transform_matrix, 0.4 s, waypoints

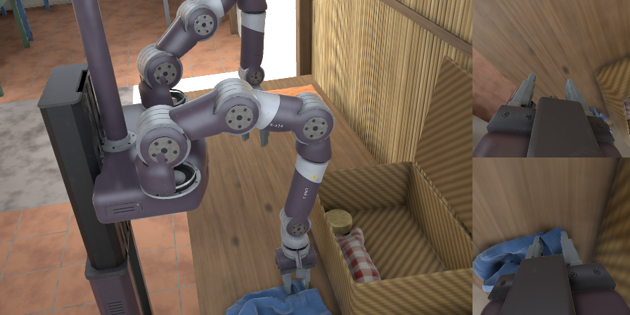R 335 -183 13, 0 0 -100, 100 7 0, 38. L 316 256 210, -1 -1 -100, 72 -69 0, 61. Base. Camera 120 -1064 1011, 8 83 -54, 99 -15 -8
right matrix: -0.072 0.997 0.001 0.335 0.997 0.072 -0.005 -0.183 -0.005 0.001 -1.000 0.013; gripper: 0.038
left matrix: 0.689 0.724 -0.008 0.316 0.724 -0.689 -0.006 0.256 -0.010 -0.002 -1.000 0.210; gripper: 0.061
base: 0.000 0.000 0.000

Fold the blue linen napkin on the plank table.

right matrix: -0.072 0.997 0.000 0.332 0.997 0.072 -0.005 -0.183 -0.005 0.000 -1.000 0.011; gripper: 0.027
left matrix: 0.689 0.724 -0.008 0.316 0.724 -0.689 -0.006 0.255 -0.010 -0.002 -1.000 0.210
